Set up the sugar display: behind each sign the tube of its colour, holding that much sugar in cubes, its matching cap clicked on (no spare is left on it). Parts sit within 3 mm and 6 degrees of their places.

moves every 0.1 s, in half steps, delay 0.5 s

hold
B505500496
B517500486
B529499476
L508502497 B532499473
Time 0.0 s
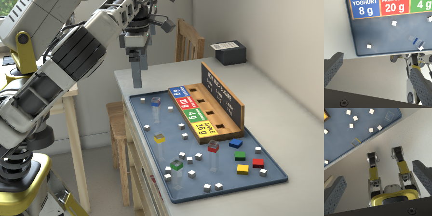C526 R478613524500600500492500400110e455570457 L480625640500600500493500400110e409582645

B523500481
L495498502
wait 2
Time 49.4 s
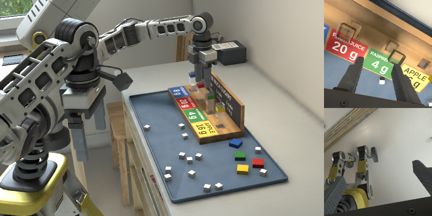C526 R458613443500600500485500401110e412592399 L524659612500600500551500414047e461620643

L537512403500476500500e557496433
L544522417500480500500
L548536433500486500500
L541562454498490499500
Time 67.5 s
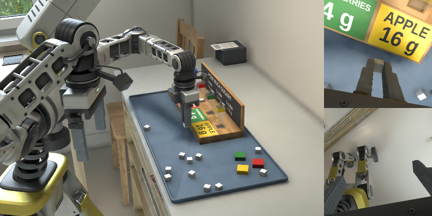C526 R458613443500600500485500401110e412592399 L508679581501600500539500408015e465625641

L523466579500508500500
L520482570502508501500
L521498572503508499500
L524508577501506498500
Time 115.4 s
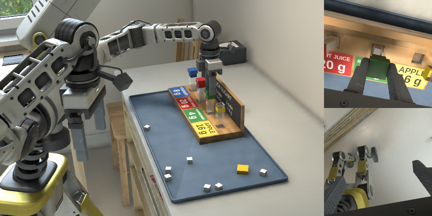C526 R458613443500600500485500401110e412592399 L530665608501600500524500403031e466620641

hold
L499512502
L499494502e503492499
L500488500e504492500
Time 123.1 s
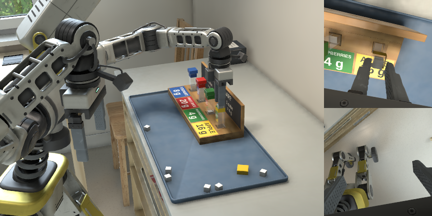C526 R458613443500600500485500401110e412592399 L535663583500600500524500403024e480619628

hold
hold
L497490497
L493480491500500500507
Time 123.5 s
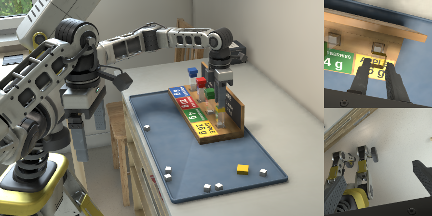C526 R458613443500600500485500401110e412592399 L536663583500600500524500403025e480620628

L478482471
L458488450500502500500e505488493
L444494428500510500500
L434496415500516500500
L429502411499522502500
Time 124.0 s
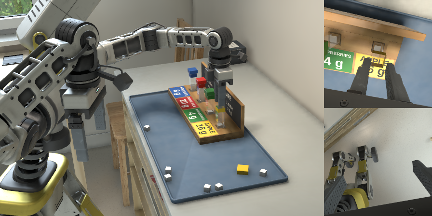C526 R458613443500600500485500401110e412592399 L535662583500600500524500403028e480619628

L428506409499524502500
L428508409500526500500
L430510409500526500500
L431514412499526502500
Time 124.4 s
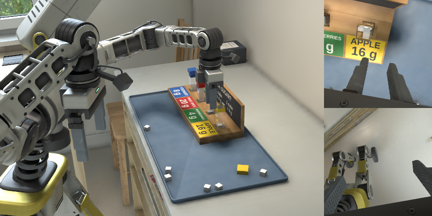C526 R458613443500600500485500401110e412592399 L526660570501600500519500402032e482618627

L433524413499524502500e534502436
L438546421500516500500
L448566434500510500500
L465586455
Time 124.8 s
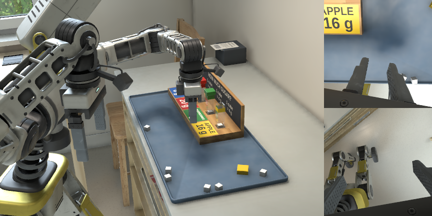C526 R458613443500600500485500401110e412592399 L510661551501600500501500400032e487618620

L479592472
L490578487
L497554497498500499500
L500528500
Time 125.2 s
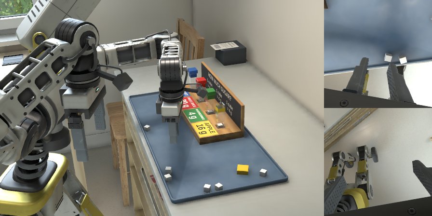C526 R458613443500600500485500401110e412592399 L496668533501600501486501401032e494620606

hold
hold
hold
hold
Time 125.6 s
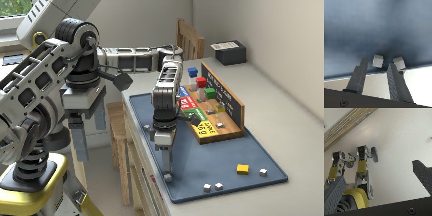C526 R458613443500600500485500401110e412592399 L492686528500600500485500401032e496629599

L500500500500500500480
hold
hold
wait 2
L499500502500500500496
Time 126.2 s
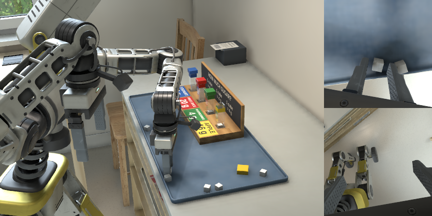C526 R458613443500600500485500401110e412592399 L492688528500600500485500401032e496631600

hold
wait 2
L504484502
L509468508
L522456529
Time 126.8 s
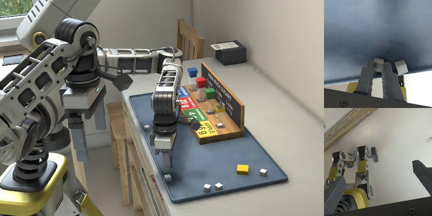C526 R458613443500600500485500401110e412592399 L492688528500600500485500401015e496631600

L538450549500498500500
L549450564500494500500
L555452569500488500500e474466561
L558454573502484501500
L559456575502480501500
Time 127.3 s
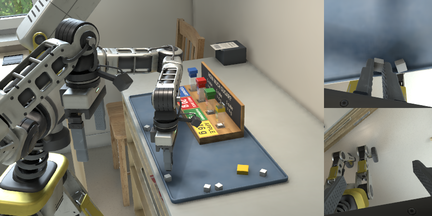C526 R458613443500600500485500401110e412592399 L493685529500600500485500401015e496630601

L559458575500478500500
L559458575500478500500
L557458574500480500500
L556460572501480498500
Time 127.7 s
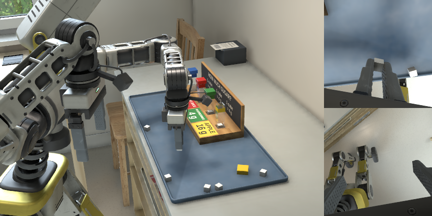C526 R458613443500600500485500401110e412592399 L503674541501600499490499401015e491623613

L550466562503482499500
L540474550502486501500
L528486536500490500500
L522496529500494500500
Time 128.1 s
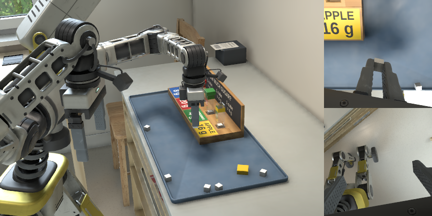C526 R458613443500600500485500401110e412592399 L514666555500600499503499400015e485619622

L526502535501494498500
L536508543501492498500
L534510543e496496505
L525508532
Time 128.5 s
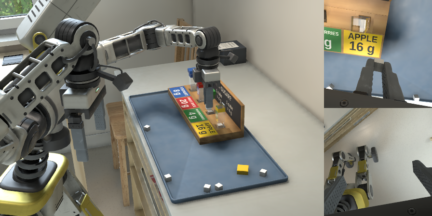C526 R458613443500600500485500401110e412592399 L525658570500600500517500401015e482617626

L514502517500500500500
hold
L500500500
hold
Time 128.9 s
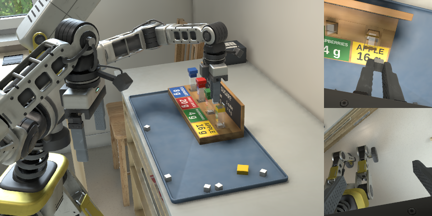C526 R458613443500600500485500401110e412592399 L532657579501600500523500403015e481617628

hold
L500506500
L500512500
L500520500
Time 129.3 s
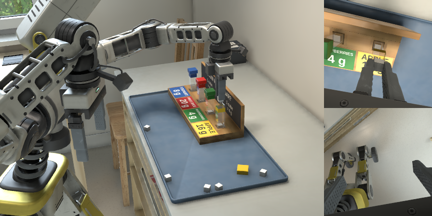C526 R458613443500600500485500401110e412592399 L536658583500600500524500403015e481617628

L500526500500500500510
L500520500
hold
hold
hold
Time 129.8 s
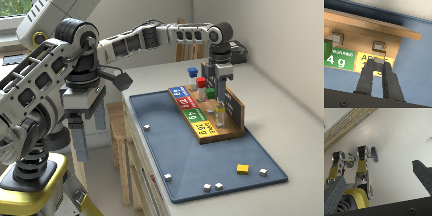C526 R458613443500600500485500401110e412592399 L536659583500600500524500403015e481617628

hold
hold
L499490497
L494484493
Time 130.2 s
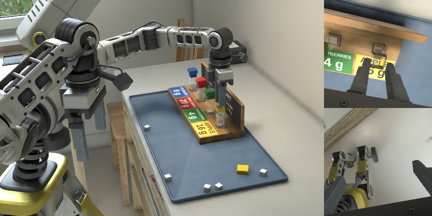C526 R458613443500600500485500401110e412592399 L536663583500600500524500403025e480619628

L484488476
L472498458
L459506437500498500500
L450512422500494500500
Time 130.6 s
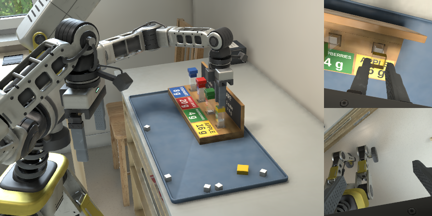C526 R458613443500600500485500401110e412592399 L536663583500600500524500403025e480619628

L445516416500492500500e518500477
L441518414500490500500
L440518416500490500500
L443520415499490502500
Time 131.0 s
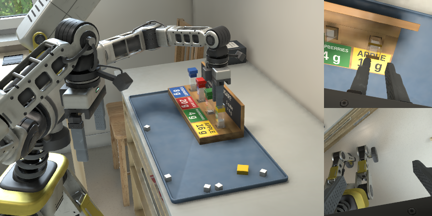C526 R458613443500600500485500401110e412592399 L532661578500600500524500403025e481618628

L443520415499488502500
L443520415500488500500
L443520415500490500500
L443522415499490502500e530506430
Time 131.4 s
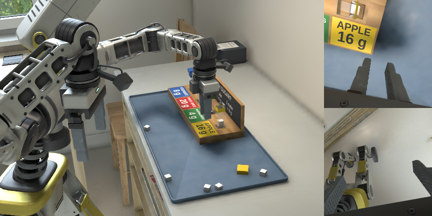C526 R458613443500600500485500401110e412592399 L521664561501600500529500404025e485619623

L444528417497492501500e525510430
L448538423498494499500e521516431
L458552436
L468562452
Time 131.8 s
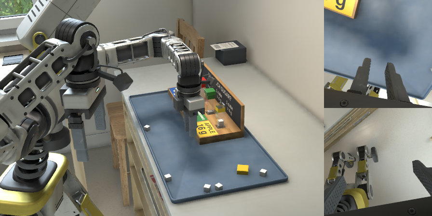C526 R458613443500600500485500401110e412592399 L508668542501600500537500407025e492621612

L483558473
L495544491
L498524499
hold
